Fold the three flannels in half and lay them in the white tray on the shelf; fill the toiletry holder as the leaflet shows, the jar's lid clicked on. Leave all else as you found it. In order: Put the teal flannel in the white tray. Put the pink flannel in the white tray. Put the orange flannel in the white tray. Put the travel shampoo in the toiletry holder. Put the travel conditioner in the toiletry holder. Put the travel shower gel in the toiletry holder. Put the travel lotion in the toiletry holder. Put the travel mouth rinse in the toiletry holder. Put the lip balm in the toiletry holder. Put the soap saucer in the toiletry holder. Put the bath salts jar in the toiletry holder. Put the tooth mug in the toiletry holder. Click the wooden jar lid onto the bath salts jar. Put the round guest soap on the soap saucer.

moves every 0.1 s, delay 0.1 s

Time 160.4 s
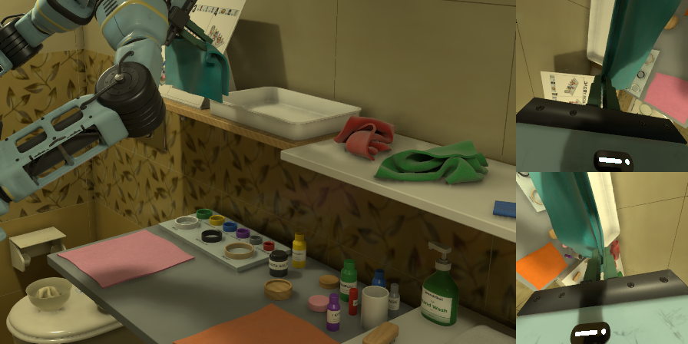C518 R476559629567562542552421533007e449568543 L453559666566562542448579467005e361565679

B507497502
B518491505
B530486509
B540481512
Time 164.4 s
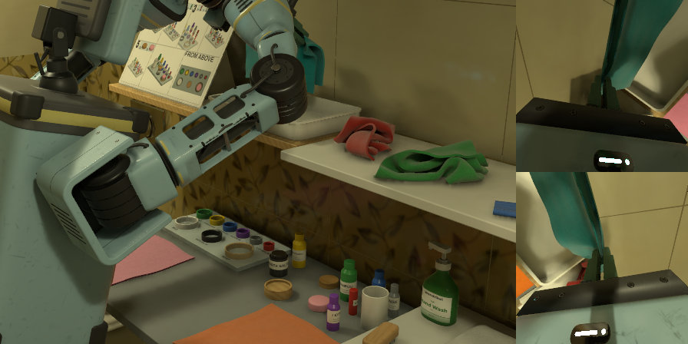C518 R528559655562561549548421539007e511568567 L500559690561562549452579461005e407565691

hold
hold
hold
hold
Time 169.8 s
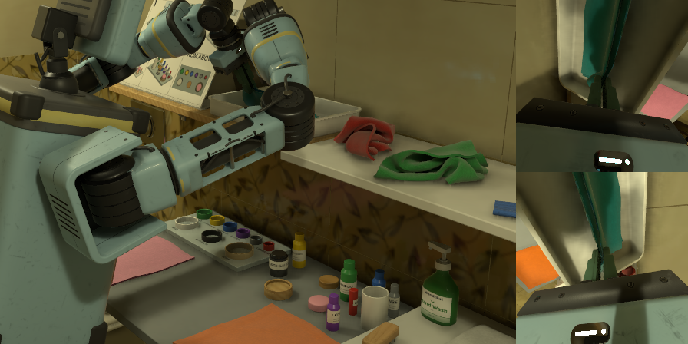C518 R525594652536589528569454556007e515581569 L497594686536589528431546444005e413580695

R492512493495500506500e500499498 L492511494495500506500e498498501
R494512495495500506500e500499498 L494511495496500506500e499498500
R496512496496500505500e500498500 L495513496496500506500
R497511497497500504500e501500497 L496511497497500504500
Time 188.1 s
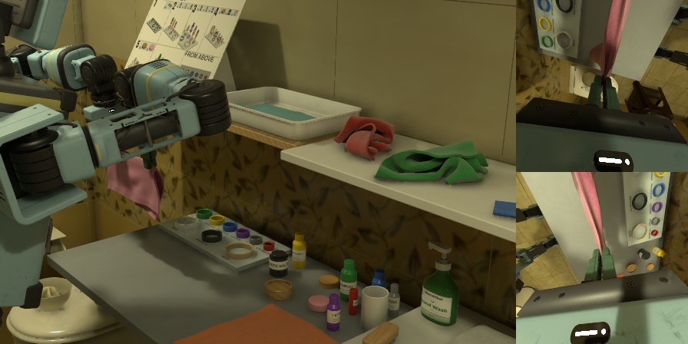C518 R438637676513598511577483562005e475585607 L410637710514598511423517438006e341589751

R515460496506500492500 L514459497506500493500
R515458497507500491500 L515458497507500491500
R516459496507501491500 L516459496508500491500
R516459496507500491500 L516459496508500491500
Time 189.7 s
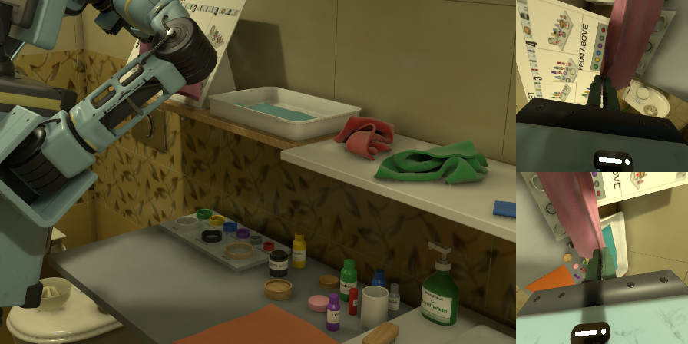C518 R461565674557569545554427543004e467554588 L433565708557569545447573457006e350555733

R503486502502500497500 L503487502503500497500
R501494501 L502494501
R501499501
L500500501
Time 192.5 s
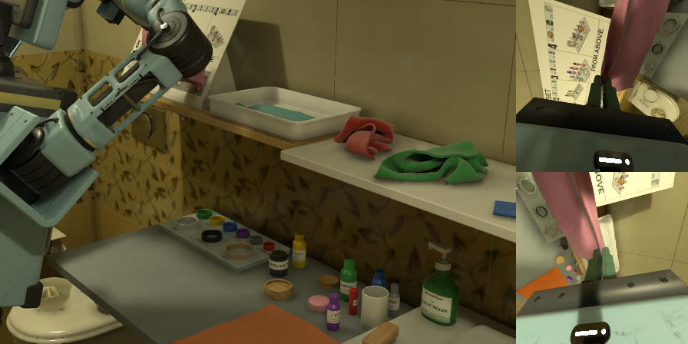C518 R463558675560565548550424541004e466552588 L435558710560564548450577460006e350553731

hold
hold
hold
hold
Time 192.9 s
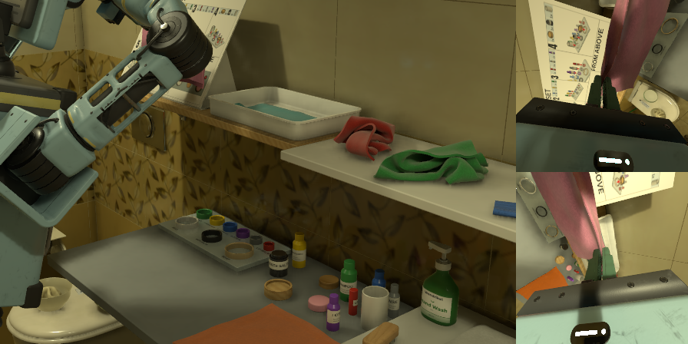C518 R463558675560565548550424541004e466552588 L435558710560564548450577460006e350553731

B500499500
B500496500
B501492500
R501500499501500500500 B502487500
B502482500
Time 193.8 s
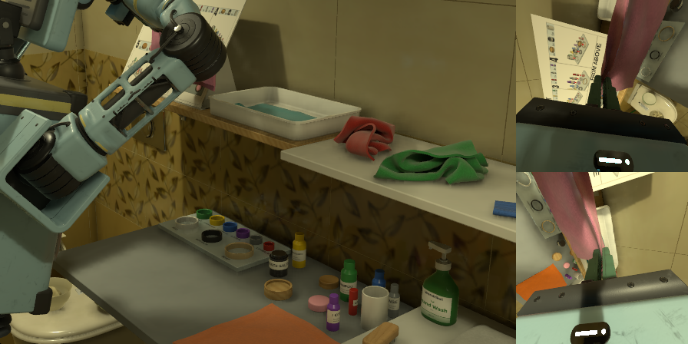C518 R470558668560564548550423540004e474552580 L443558702560564548450577460006e358553724

B504466500
B504465500
B504464500
B504464500
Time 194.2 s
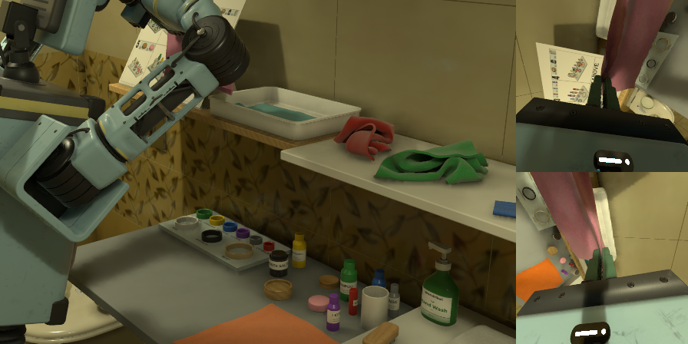C518 R481558657560564548550423540004e484552569 L454558691560564548450577460006e369553713

B504465501
B503466501
R500500500 B503469500
B503471500
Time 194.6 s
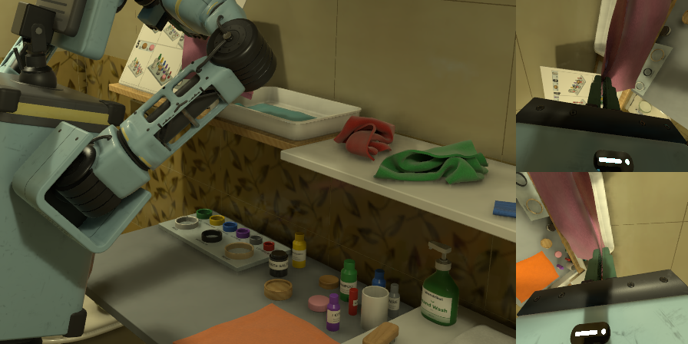C518 R493558646560564548550423540004e496552558 L465558680560564548450577460006e380553702

B503475500
B503479500
B502483500
B501488500
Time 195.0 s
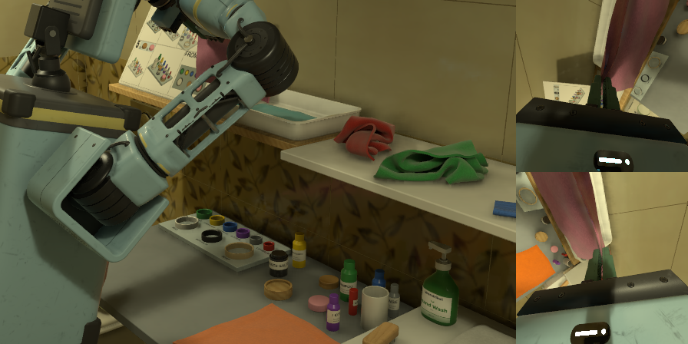C518 R501558637560564548550423540004e504552550 L473558672560564548450577460006e388553694

B501493500
hold
hold
hold
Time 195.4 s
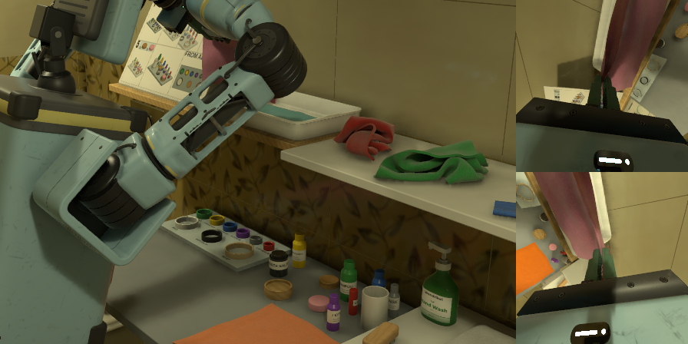C518 R504558635560564548550423540004e507552547 L476558669560564548450577460006e391553691

hold
hold
hold
hold
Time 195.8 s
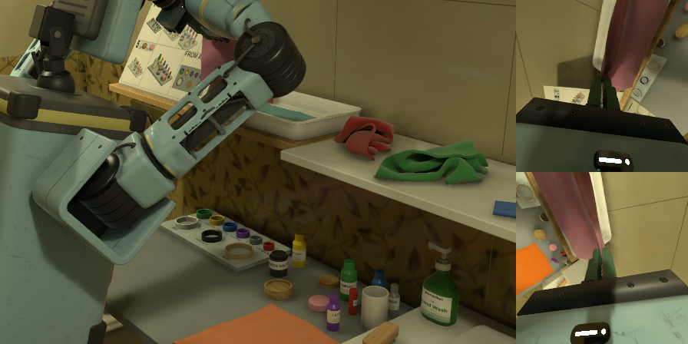C518 R503558635560564548550423540004e506552547 L476558670560564548450577460006e390553691

hold
hold
hold
hold
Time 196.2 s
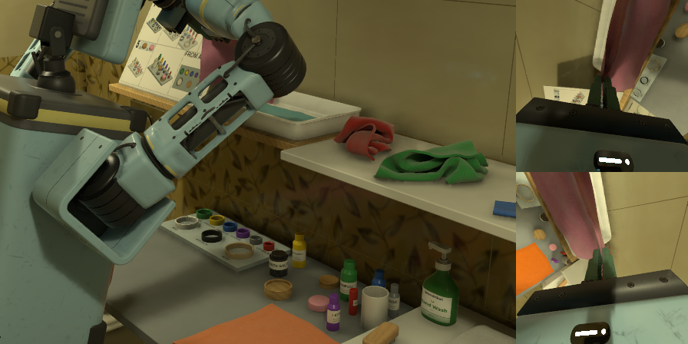C518 R503558635560564548550423540004e507552547 L476558670560564548450577460006e390553691

hold
hold
hold
hold
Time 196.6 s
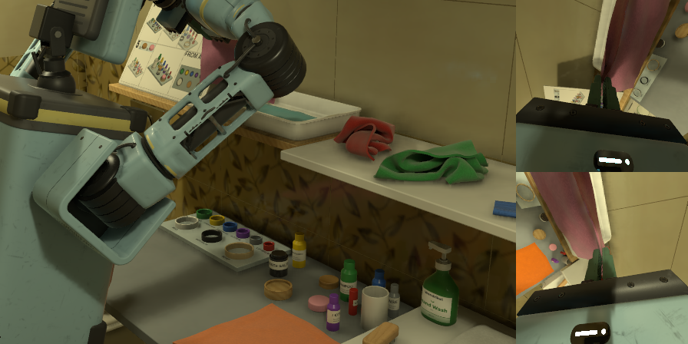C518 R503558635560564548550423540004e507552547 L476558670560564548450577460006e390553691

hold
hold
hold
hold
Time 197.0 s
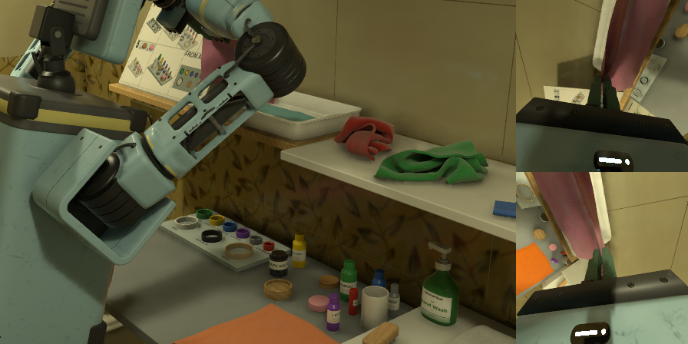C518 R503558635560564548550423540004e507552547 L476558670560564548450577460006e390553691

hold
hold
hold
R505500504 L505500504
R512500509 L512500509
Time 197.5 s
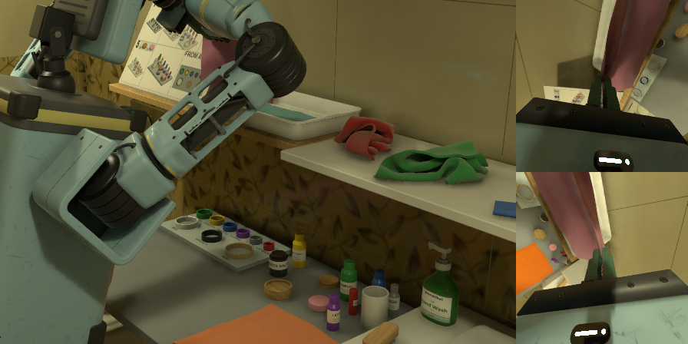C518 R503558635560564548550423540004e507552547 L476558670560564548450577460006e390553691

R521500517 L521500517
R528499523 L529499523
R533499526 L533499526
R534499527 L534500527
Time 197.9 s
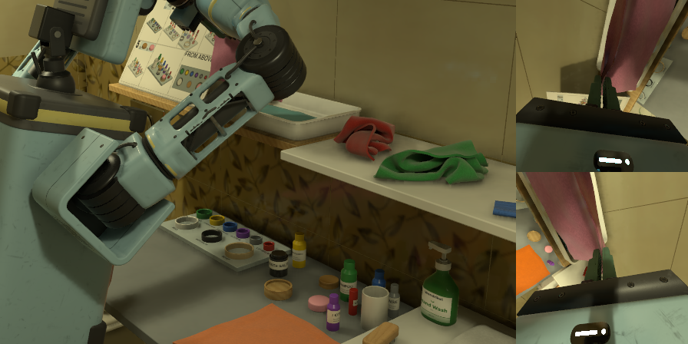C518 R512558642559565548551424540004e507554552 L484558676559565548450576459006e395555691

R534500527e497505517 L533500527e517504494
R532501526e496504518 L532502526e518503492
R531503524500500500500e496506520 L531503525500500500500
R530505524499500501500e494506522 L530505524499500501500
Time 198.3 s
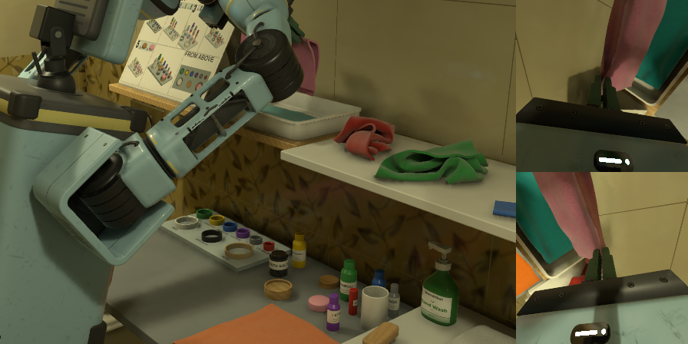C518 R527558654559565548551424541004e506557560 L499558688559565548449576459006e403557688

R527508522499500501500 L527508522
R523509519 L523509519500500500500
R517519514499500501500 L517519514499500502500
R511521509499500502500 L511521508499500502500
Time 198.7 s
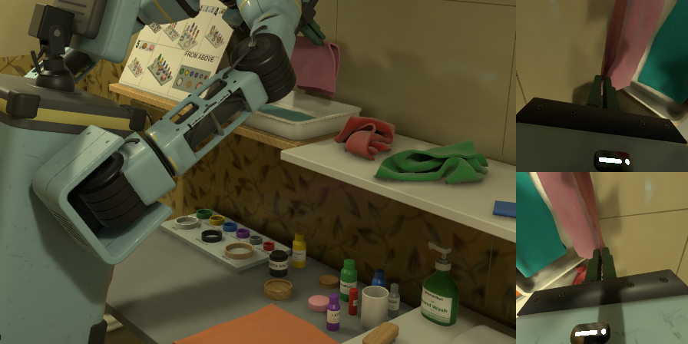C518 R539562663558567546552426542004e504560569 L511562698558567547448574458006e412560683

R506523505499500502500 L506523505498500501500
R503525503498500502500 L503525503498500502500
R500524500498500502500 L500523500498501503500
R497520497498500503500 L497521497498500503500
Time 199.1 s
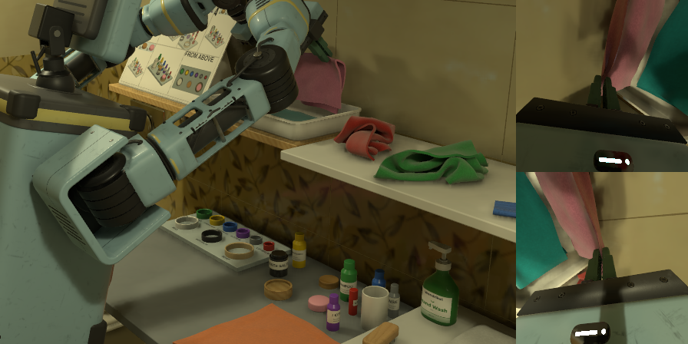C518 R542572666556570545554428544004e506565571 L515572701556570545446572456006e414566685

R493516494497500503500 L492516494497500503500
R490513491497500504500 L489513492497500504500
R488512490497500504500e504498492 L488512491497500504500
R488512490496500504500e503499493 L488512490496500504500e495499505
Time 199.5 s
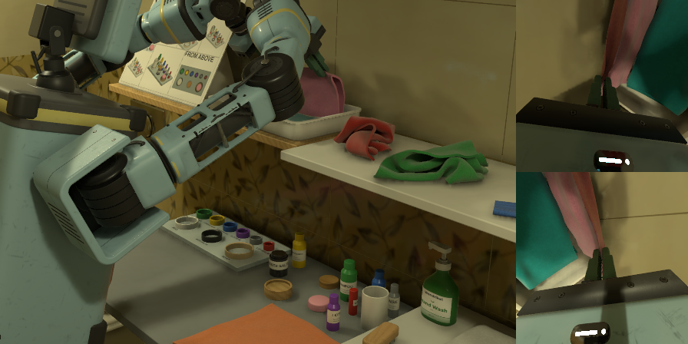C518 R540580664553574542558432546004e509568569 L512580698553574542442568454006e413568688

R489512490496500504500 L488512490496500505500
R488509491497500505500 L488509490497500504500
R488512490496500505500 L488512490496500505500
R488511490496500505500 L488511490495500505500
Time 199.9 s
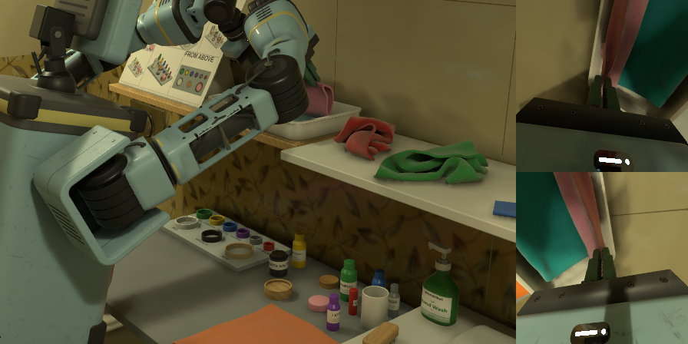C518 R534585660548579539562438549004e510568566 L506585694548579539439562451006e410569690

R487510489495500506500 L487510490495500506500
R486510489495500506500 L486510489495500507500
R487509489495500506500 L487509489495500507500
R487509489494500507500 L487509489495500507500
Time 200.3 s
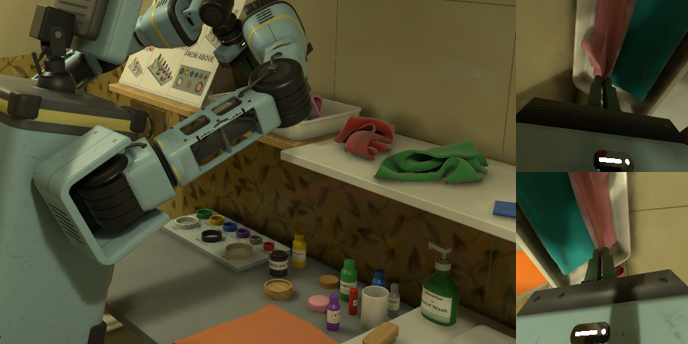C518 R528589655541585533566447553004e512570565 L501590689541585533434553447006e409570692

R488510491494500507500 L488510491494500507500
R490512492494500507500 L489511492494500507500
R491513493494500507500 L491513493494500507500
R493513494495500507500 L493513494495500507500
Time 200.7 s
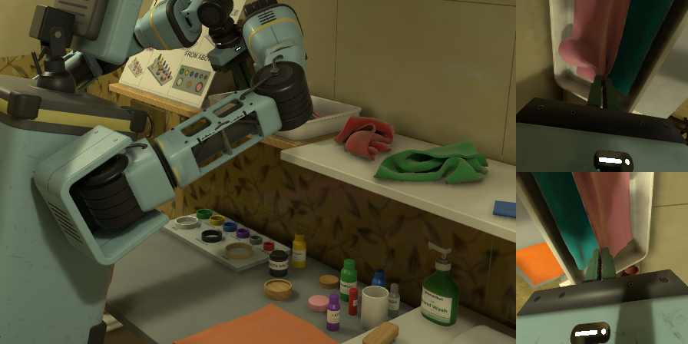C518 R523594651532591526571459557004e512571565 L495594685532591526429541443006e409571693

R494513495495500506500e500502501 L495513495496500506500
R496511496496500504500 L496512496497500504500
R497508498498500503500 L496509498498500503500
R498507499498500502500 L497506499498500502500
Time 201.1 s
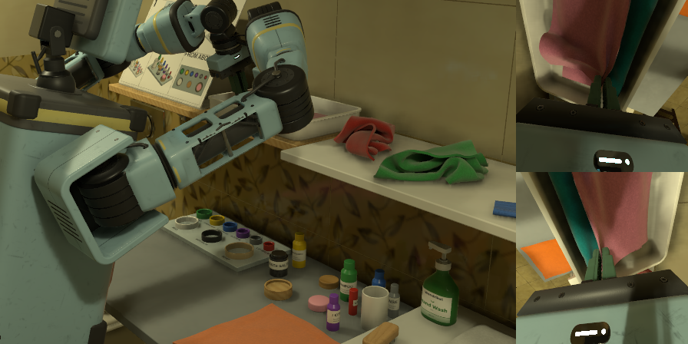C518 R520599649524595520574469560004e513572565 L493599683525595520426532441006e410574693

R499503499 L500502499
hold
hold
hold
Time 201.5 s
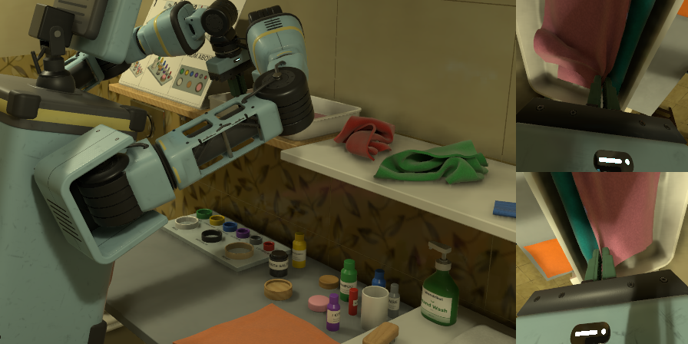C518 R520601648523596518574471560004e513573565 L492601683523596518425529440006e410575693

L499500500
R497499498 L496499498
R495499495 L494499496
R496499496 L496499496
hold
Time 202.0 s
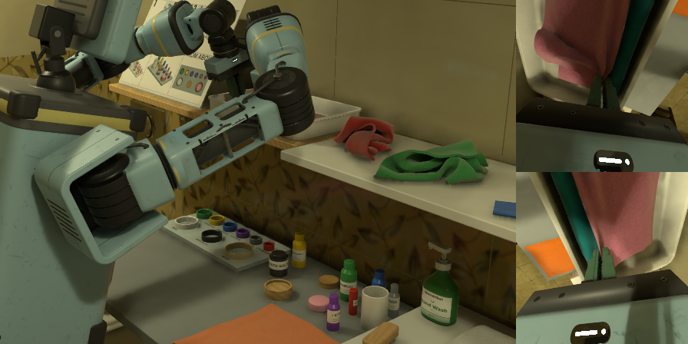C518 R519601647523596518574471560004e513573565 L491601682523596518425530440006e409574694

R500500500
hold
R500500500500500500514 L500500500500500500513
hold
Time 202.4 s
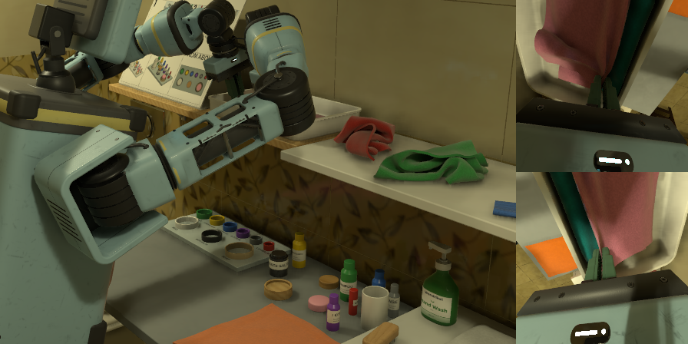C518 R518601647523596518574471560004e513573564 L491601681523596518425529440006e409574694

hold
hold
hold
hold
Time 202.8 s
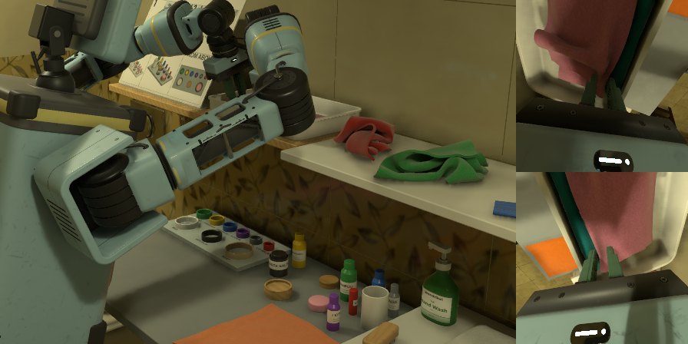C518 R518601647523596518574471560018e513573564 L491601681523596518425530440019e409574694

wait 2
R499498499 L499498499
R498496499 L498496499
R497494498 L497494498
R496493497 L496493497e497493499
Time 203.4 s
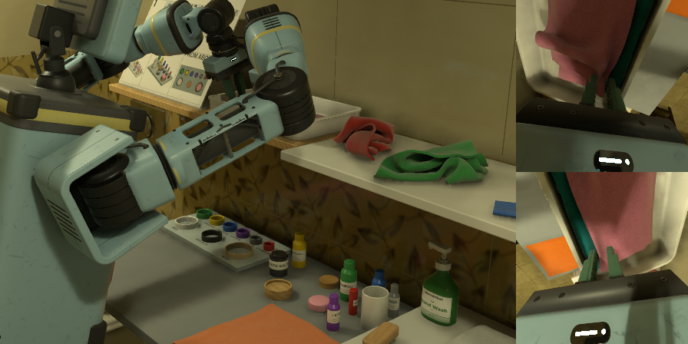C518 R518600647523596518574471560018e513573564 L490600681523596518425529440019e409574694

R496491496 L495491496
R496489496501500499500 L495490496501500499500
R495488496502500498500 L496488497
R495487496502500498503 L496487497502500498503
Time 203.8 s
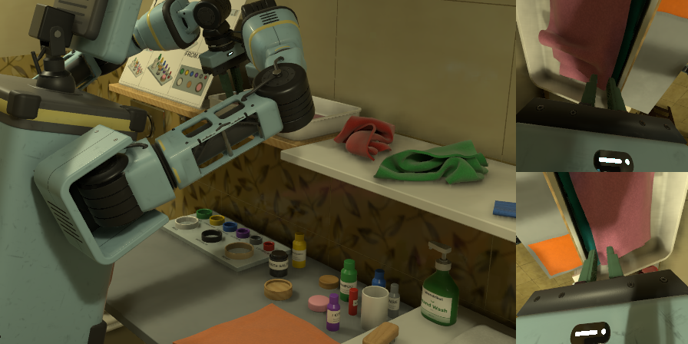C518 R516596645523595519574470560018e513571563 L488596679524595519426530441019e408571694

R496486497502500497500 L495486496502500497500
R495484496503500496507 L495485496503500496510
R493482495504500495500 L494482495504500495500
R494480495505500494505 L494480494505500494504
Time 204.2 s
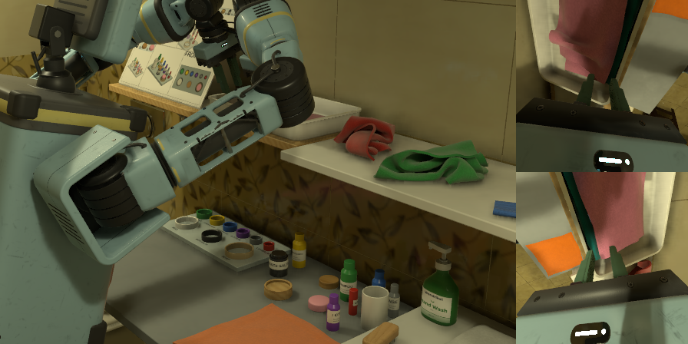C518 R514590644528593522572464559029e512568561 L486590678528593522427536442029e406568694

R495483496504500495500e497489493 L495482495504500495500
R496488497503500496500e498492493 L496488497503500496500
R498494499e499496496 L498494499
hold
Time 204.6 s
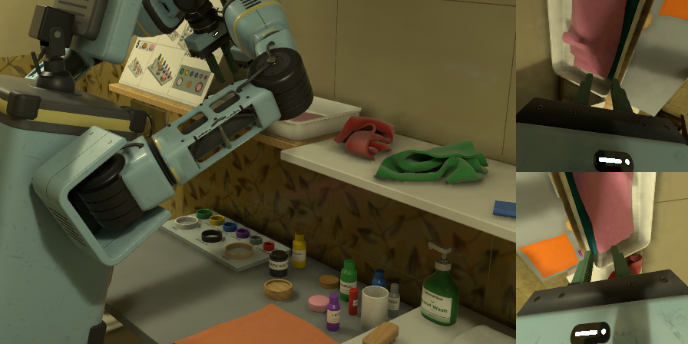C518 R512583642535589528569455556034e511564558 L484583676535589528430545444033e403565694

hold
hold
L503501502500498499497
L508502505499495498490
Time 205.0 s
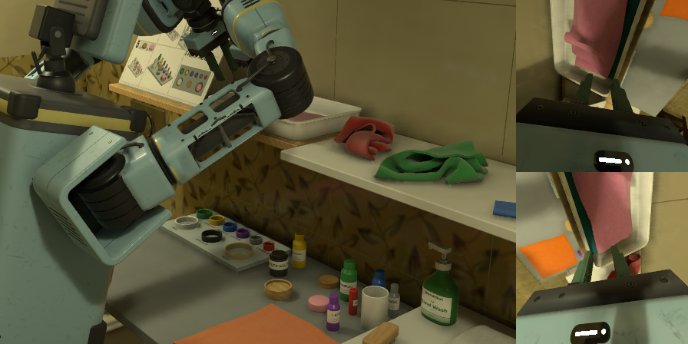C518 R512582642535589528569455556034e511564558 L484582676535589528430545444033e402565693

L514505509497492497500
L519506512496489496492e509503496
L522507514495488496500e512503494
L523507513495487495493e513503493
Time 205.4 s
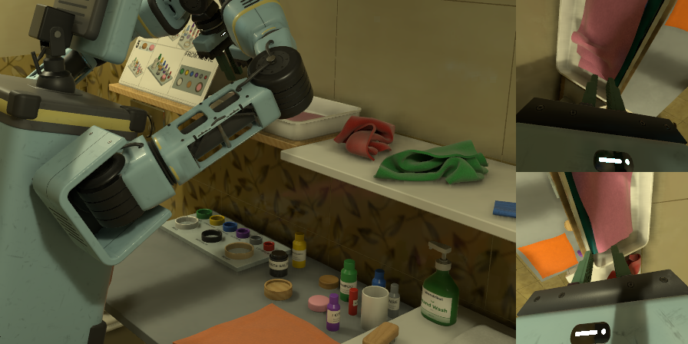C518 R512582642535589528569455556034e511564558 L490584679536589529440546435015e405566692

L523507514495486495500
L523507514495487495493
L522509514496488496500
L520510513497490496500
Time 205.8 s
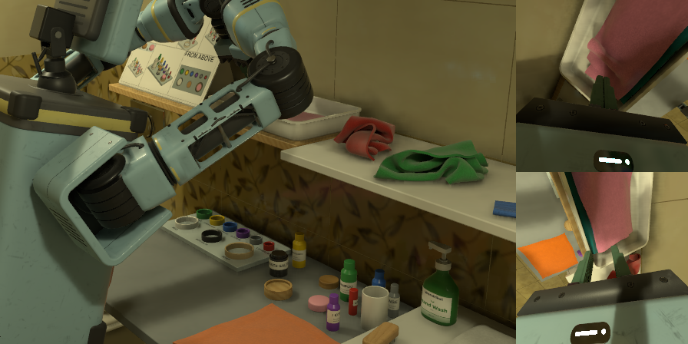C518 R511582642535589528569455556034e511564558 L500587685536589529457543420000e412568689

L518514511498494497500
L515516510499497498500
L512516509
L510516507
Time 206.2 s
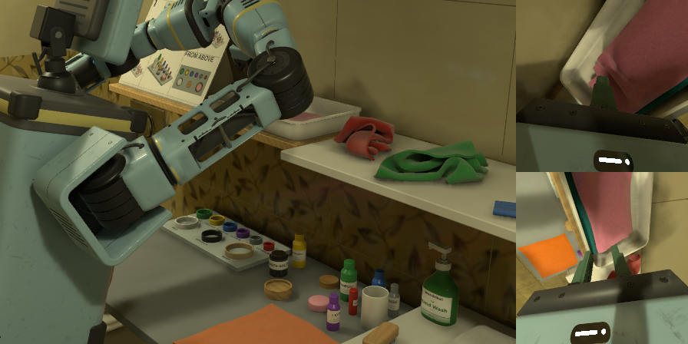C518 R512582642535589528569455556034e511564558 L508593691536588529468542415000e417572686

L506514504
L503511502
L501509501
L500508500
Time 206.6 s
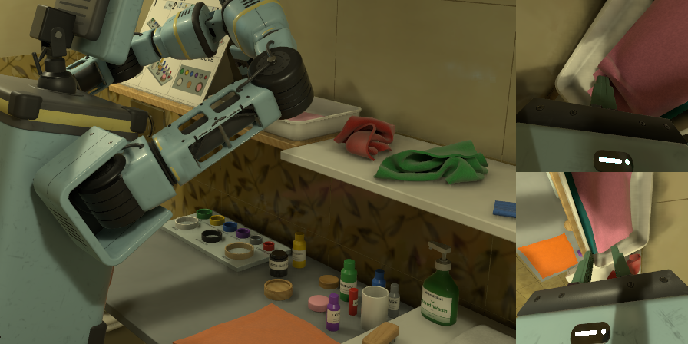C518 R512582642535589528569455556034e511564558 L511599693537588530468542415000e419575687

L500508500
L500507500e497500502
L500506500
L500503500
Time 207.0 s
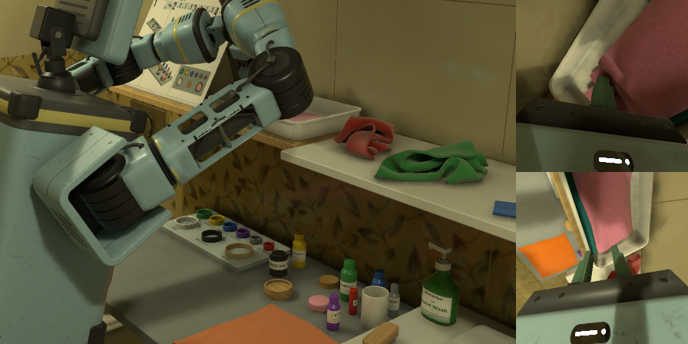C518 R512582642535589528569455556034e511564558 L511603693537588530468542415000e418577688

hold
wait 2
L500501500
hold
L499502502
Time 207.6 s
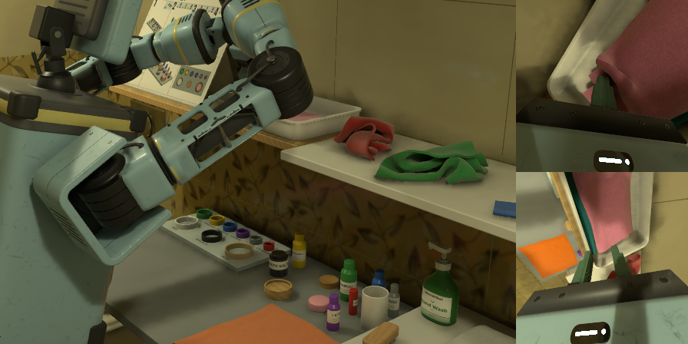C518 R512582642535589528569455556034e511564558 L511603693537588530468542415000e418577688

L498503503
R500500500 L496502505
L494501507
L493501507
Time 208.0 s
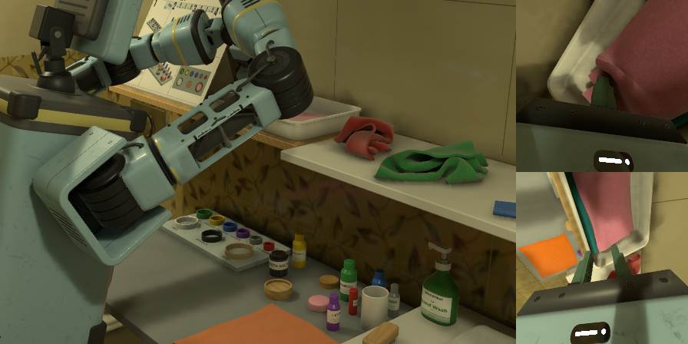C518 R512582641535589528569455556034e511564558 L510604694537588530468542415000e417577689

L494501507
L494502508
L494502507
L495501506
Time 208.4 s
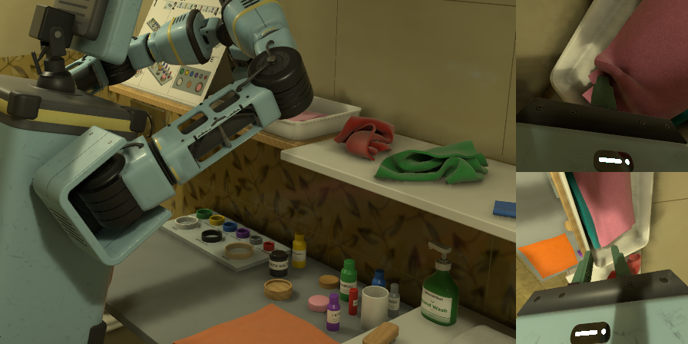C518 R512582641535589528569455556034e511564558 L507604697537588530468542415000e414578692

L496501505
hold
hold
hold
R503502505500500500495
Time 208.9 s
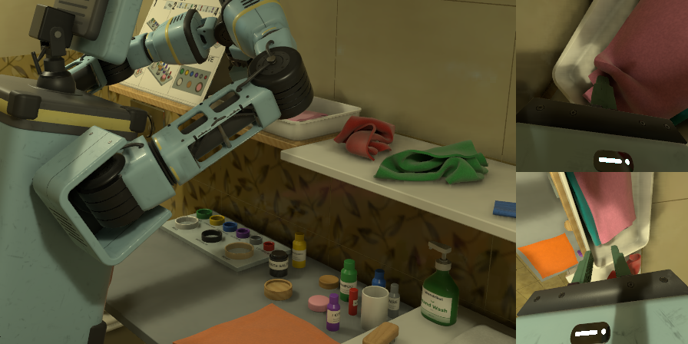C518 R512582642535589528569455556034e511564558 L506604698537588530468542415000e413578693

R507504510500500500485
R513508518
R518511524500500500490
R520513528
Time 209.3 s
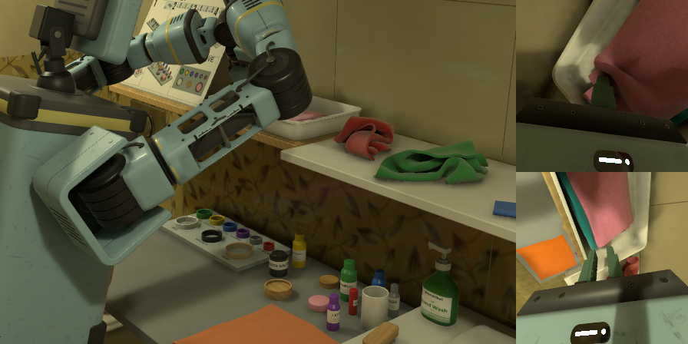C518 R515584646535589528569455556019e511565561 L506604698537588530468542415000e413578693

R520513528501500500493
R519515526
R517516523
R514518520e495507515
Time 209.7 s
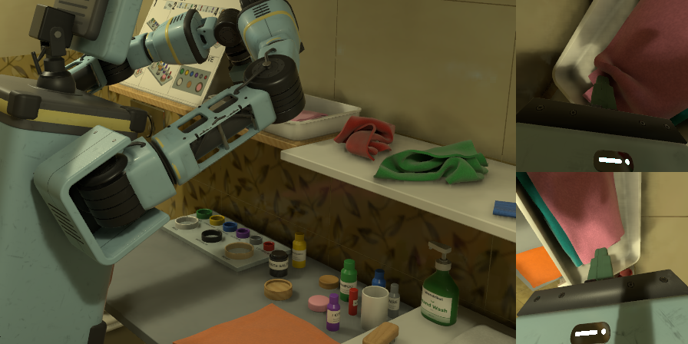C518 R523590658535589529570455556000e509569570 L506604699537588530468542415000e413578693

R511518516
R508517512
R506515508
R503512505
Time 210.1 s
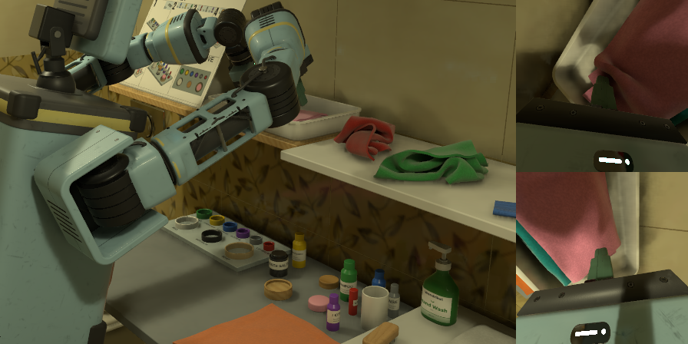C518 R529598665535589529569455556000e507573576 L506604698537588530468542415000e413578693

R501510502
R500508500
R500507500
R500506500
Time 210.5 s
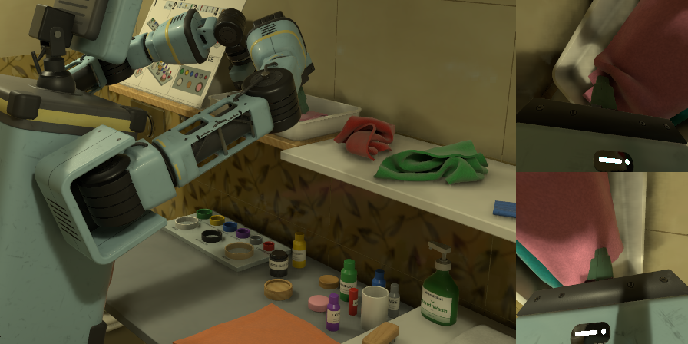C518 R529603666535589529569455556000e508576576 L506604698537588530468542415000e413578693

R500505500
hold
hold
hold
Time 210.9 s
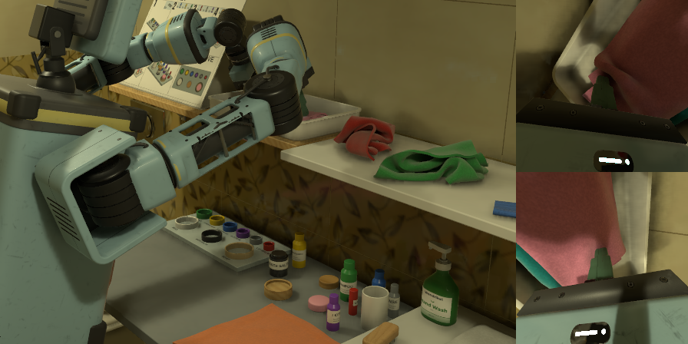C518 R529604666535589529569454556000e509576576 L506604698537588530468542415000e413578693

R501501498 L501501500
R502501496 L503501498
R503502494 L505501496
R504502492 L507502494
R505501491 L508502494
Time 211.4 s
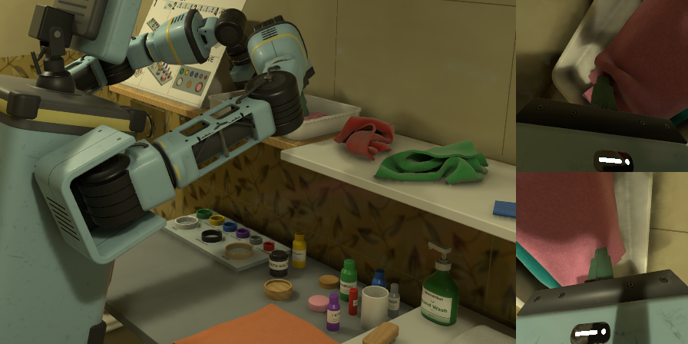C518 R530604665535589529569454556000e510577574 L507604698537588530468542415000e414578692

R505502491 L508501494
R505502491 L507501494
R504502491 L507501494
R503502493 L506501495
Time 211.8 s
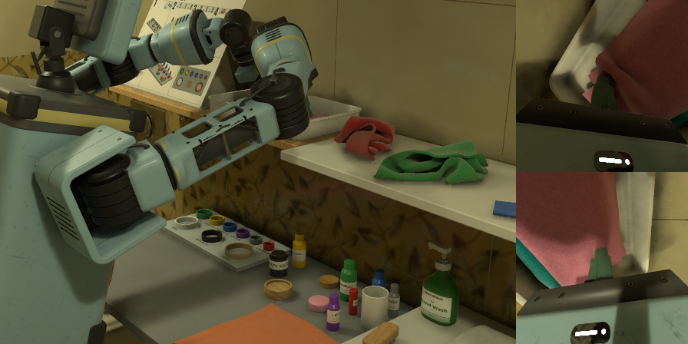C518 R531604661535589529569454556000e512577571 L510604695537588530468542415000e416578690

R503502495 L505502496
R502502497
hold
L501501500
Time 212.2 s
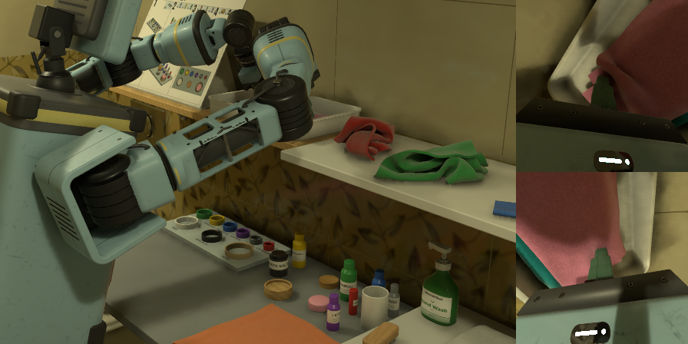C518 R532604659535589529569454556000e513577569 L511604694537588530468542415000e418578688

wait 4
R501503499 L500501502
L498501503
L496501505
L495501507500499500500
